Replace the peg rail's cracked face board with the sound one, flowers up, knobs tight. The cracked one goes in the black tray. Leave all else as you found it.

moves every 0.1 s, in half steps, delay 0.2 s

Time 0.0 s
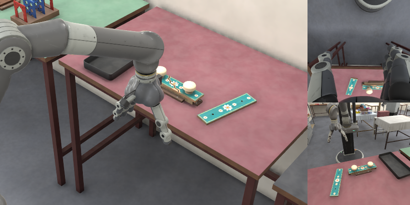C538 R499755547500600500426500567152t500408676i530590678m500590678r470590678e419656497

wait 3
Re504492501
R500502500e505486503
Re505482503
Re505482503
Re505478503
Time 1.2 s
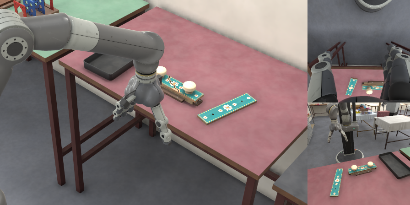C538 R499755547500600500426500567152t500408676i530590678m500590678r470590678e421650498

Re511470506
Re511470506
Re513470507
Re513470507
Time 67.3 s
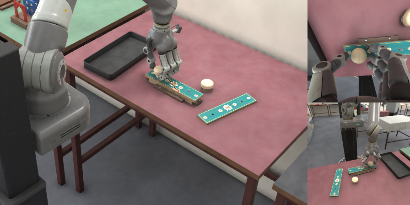C538 R513776650500600500558500419056t500459676i530537678m500538678r470538678e448644611

R500500500498612498500
R500500500500612498500
R498500500500610500500
R500500500500610500500
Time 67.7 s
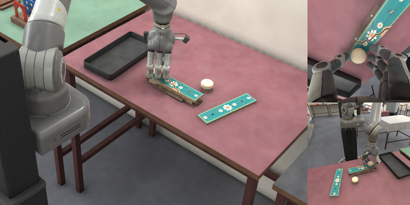C538 R513776650500600500476500403056t500459676i530537678m500538678r470538678e439651616

R500502502500610500500
R500502500500596500500
R500500500500576500500
R500500500500546500500
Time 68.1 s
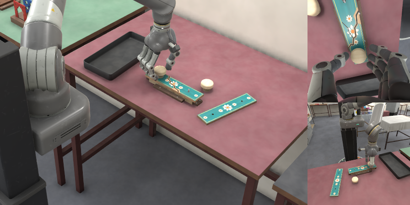C538 R512776650500600500411500455056t500459676i530537678m500538678r470538678e431660621

hold
R500500500500502500500
hold
hold
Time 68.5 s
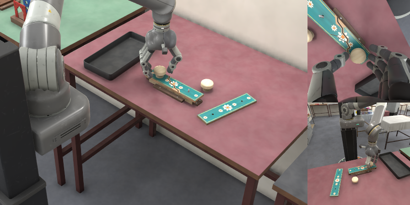C538 R512776650500600500400500491056t500459676i530537678m500538678r470538678e428664622

Rt500506500i500496500m500495500r500494499
R500500498500498500500t500510500
R502500498t500505500i500496500m500495500r500495500
R502500500500496500500t500499500i500496500m500495500r500496500
R500500500500492500500i500496500m500495500r500496500
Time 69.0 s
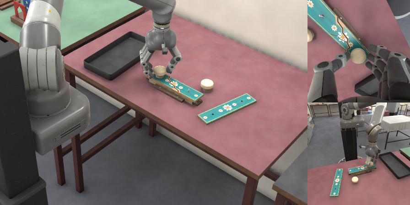C538 R513776650500600500400500491047t500464676i530534678m500534678r470533678e428664622

R502500500500484500500i500496500m500500501r500497500
R504500501500466500500t500505499i500499500m500498500r500499500
R504498499500444500500t500515497i500496499m500494498r500495499
R500498500500416500500t500523493i500492497m500488496r500491497
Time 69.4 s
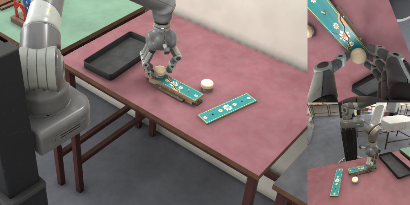C538 R513776650500600500402500481047t500462676i530530678m500533679r470529678e429664622

R500500500500396500500t500523493i500491498m500486496r500490497e528464485
R498500500500390500500t500519494i500492498m500482495r500492498
R498500500500386500500t500514497r500496500
R498500498500386500500t500511497i500498500m500483497r500500501
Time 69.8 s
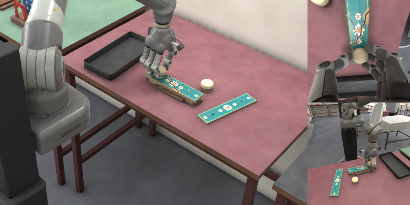C538 R513776651500600500436500423041t500472674i530523675m500536679r470521675e434657619

R500500498500388500500t500509498i500500501m500485497r500502501
R500500498500388500500t500507498i500502501m500487498r500504501
R500500498500388500500t500504499i500503501m500488498r500504501
R501498496500388502500t500503499i500504501m500489498r500504501
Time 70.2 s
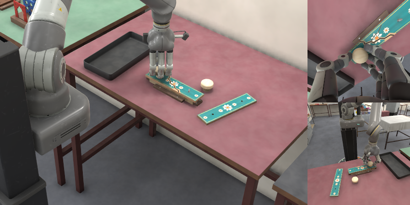C538 R512776651500600500518500402042t500471675i530522676m500536679r470520676e441648615

R501498496502388502500t500502500m500490499r500504501
R500500500502388502500
R498500500500386500500t500504499m500488498r500501500
R498500502500386500500t500505499
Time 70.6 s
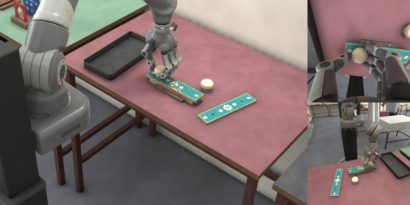C538 R513776650500600500587500450043t500468676i530526677m500535679r470524677e451642609

R498500502500388502500m500489498
R500500500500388502500m500491498
R498500502502388502500
R498500502500388502500m500490498e535494477
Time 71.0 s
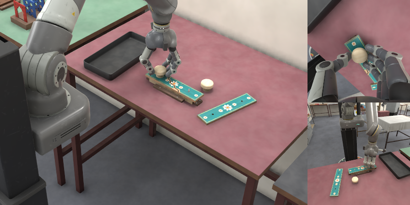C538 R513776650501600499594499535043t500468676i530526677m500534679r470525677e460637602

R498500502500386502500
R498502502500386502500
R500500498500388502500
R500500498500388502500
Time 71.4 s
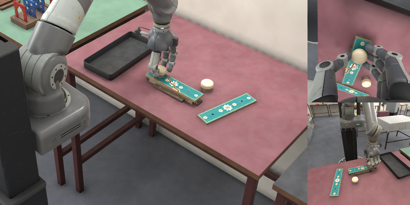C538 R513776650500600500532500595043t500468676i530526677m500534679r470525677e468636597

R500500500500388500500
R500500500500388500500
R500500502500388500500
R500502502500388502500
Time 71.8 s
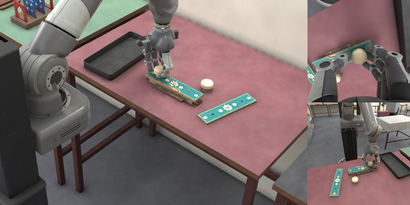C538 R513775650500600500448500586043t500468676i530526677m500533679r470525677e477636591

R500502502500388502500
R498500502500388500500e526508481
R498500502500388500500
R498502502500390500500
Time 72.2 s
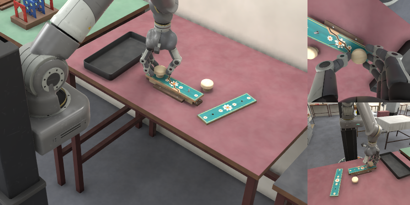C538 R513775650500600500401500515043t500467676i530526677m500533679r470525677e485637585

R498502502500394502500
R496500501500410502500
R496500501500430500500
R496502501500460500500
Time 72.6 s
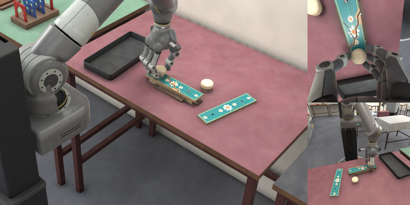C538 R513775650500600500422500438043t500467676i530526677m500533679r470525677e491640581

hold
hold
R496500499m500493498
R496500497500506502500t500502499m500497499
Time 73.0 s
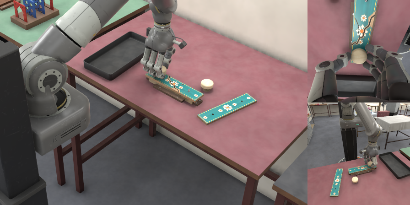C538 R513775651501600500440500420043t500467676i530526677m500533679r470525677e493641579

R495502497500514502500t500499500m500501500r500501500
R495502497500524500500t500498500i500502500m500502500r500502500
R496502497500542500500t500497500i500504500m500504500r500504500
R500500498500564500500t500496500i500505500m500505500r500505500
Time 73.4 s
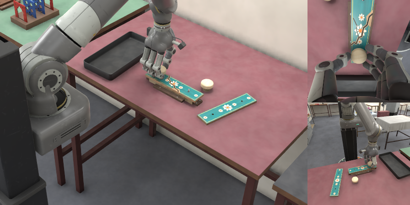C538 R513775650500600500435500424045t500465676i530526677m500533679r470525677e493641579

R502500498500584500500t500494500i500509501r500510501
R502498500500600500500t500494500r500509501
R502498500500608500500t500497500i500506501r500507501
R502500500500610500500t500499500i500503500m500500499r500504500e464488527
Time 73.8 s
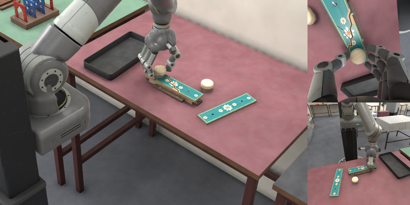C538 R513776650500600500405500469054t500461676i530533678m500538679r470532677e490639582

R500500500500612500500t500501500r500502500
R500498502498612500500
R500500502498610500500
R500500502500610500500
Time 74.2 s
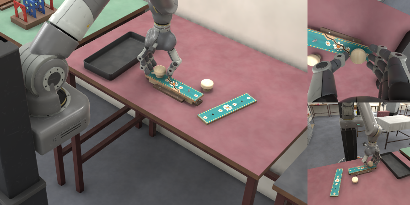C538 R513776650500600500415500552056t500459676i530538678m500538678r470538678e483637587

R500500500500612498500
R500500498500612500500
R500500498500610500500
R500500498498612500500
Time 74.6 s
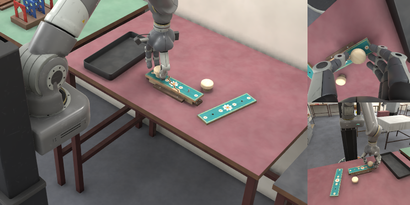C538 R513776651500600500485500599056t500459676i530538678m500538678r470538678e475636593

R500500500498612500500
R500500500500612500500
R500500498500610498500
R500500498500610498500
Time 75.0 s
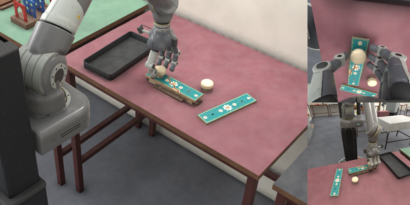C538 R513776650500600500566500575056t500459676i530538678m500538678r470538678e467636598

R498498500500610500500
R500498500500612500500
R500500498500612500500e455518529
R500502500500610500500
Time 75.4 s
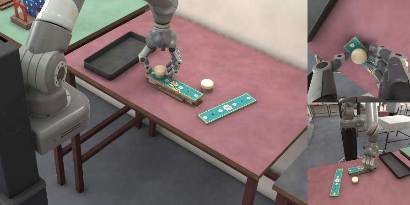C538 R513775650500600500600500499056t500459676i530538678m500538678r470538678e459638603

R500500500500610498500
R500500498498612498500
R498500500500612500500
R498500502500610500500
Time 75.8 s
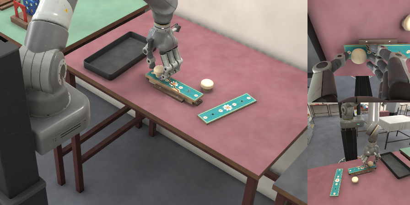C538 R513775650500600500564500423056t500459676i530538678m500538678r470538678e449642609

R500500500500610500500
R500500500500612500500
R498500500498612500500
R500500500498610500500
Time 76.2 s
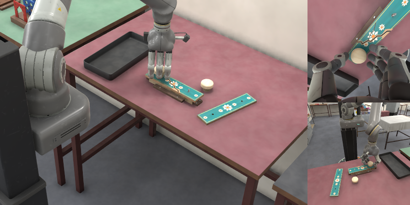C538 R513775650500600500483500402056t500459676i530538678m500538678r470538678e441649615

R500500502500610498500
R500502500500610498500
R500502500500594500500
R500500500500570500500
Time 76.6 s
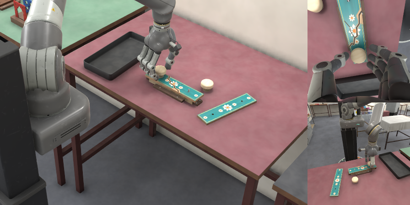C538 R512775650500600500414500449056t500459676i530538678m500538678r470538678e432658620

R500500500500538500500
R500500498500512500500
hold
hold
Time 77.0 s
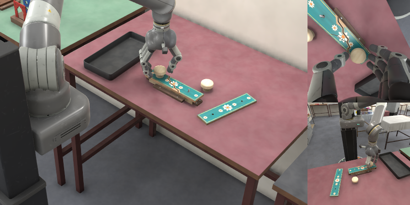C538 R512775650500600500400500491056t500459676i530538678m500538678r470538678e428664622

R500500500t500504500i500497500m500497500r500497500
R500500500500498500500t500506500i500495500m500495500r500495500
hold
R502500500500496500500t500506500i500495500m500495500r500495500
R502500500500492500500t500501500i500495500m500495500r500495500
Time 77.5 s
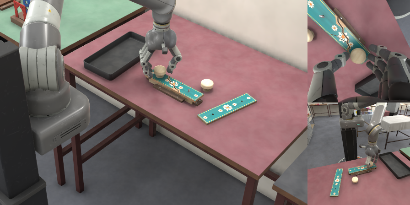C538 R512775650500600500400500491051t500462676i530536678m500536678r470536678e428664622

R502500500500484500500m500495500
R502498500500466500500t500506499i500499500m500498500r500499500
R502498500500444500500t500515496i500496499m500494499r500496499
R502500500500418500500t500523493i500492498m500490497r500492498
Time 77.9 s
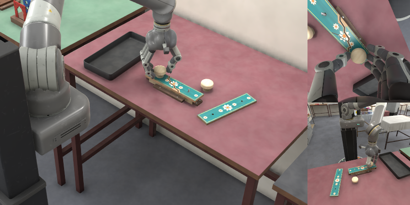C538 R513776650500600500401500484045t500464676i530530678m500532678r470530678e429663622

R500500500500398500500t500519494m500489497r500493498
R498500500500392500500t500516495i500494498m500485496r500494498
R496500497500388500500t500510497i500498499m500485497r500498500
R498500498500386500500t500507499i500500501m500487498r500501501
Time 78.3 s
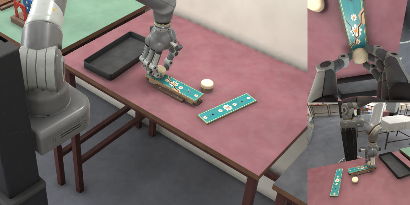C538 R513775651500600500428500431042t500472675i530524676m500537679r470524676e434656619

R500500498500386500500t500506499i500502501m500488498r500503501e535468479
R500500498500386500500t500505499i500503501r500503501
R501500496500386500500t500504499m500490498r500503500
R501500496500386502500t500503500i500503501m500491499r500503501
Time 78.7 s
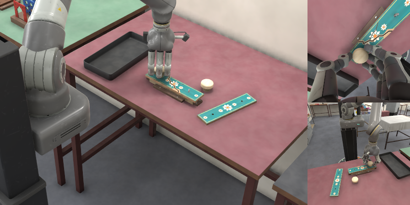C538 R512775651500600500507500400042t500470675i530523677m500536679r470523676e441648614

R500498498500388502500
R500498500502388500500t500504499m500490498
R498500500502386500500m500492498
R500500500500386502500t500504499m500493498r500501500
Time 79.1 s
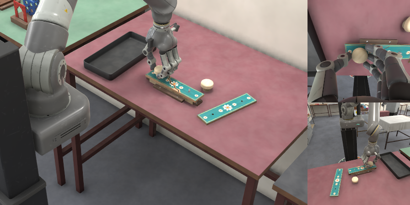C538 R512775650500600499581499441043t500468676i530526678m500535679r470526677e450642609

R500500500500386502500t500503499i500501500
R500500500500386500500
R500500500500386500500t500504499m500492499
R498500502500386502500t500505499i500499500m500490498r500499500
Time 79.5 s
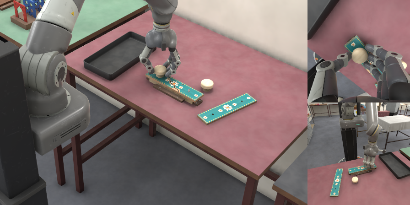C538 R513775650500600500597500526043t500468676i530527678m500535678r470527678e460637602

R498500502500386502500t500506499
R498500500500388502500
R498500500500386502500t500506498
R498500502500386502500m500492499e531500478
